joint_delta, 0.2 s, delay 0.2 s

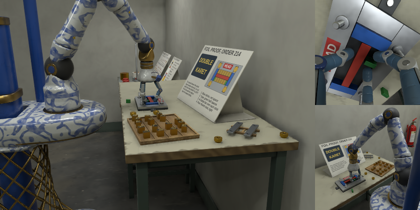R joints 23 25 45 122 -26 41 -139, 423 105 30, 1 2 -100, -100 4 -1, 34, tips 0 -34 147, 18 9 147, -18 10 147. Torso joints 506. Base. Camera 291 -1189 359, 13 96 -26, 99 -14 -2

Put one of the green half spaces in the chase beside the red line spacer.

R500500500500500499500495t500499500i493501500m501500500 B500500500
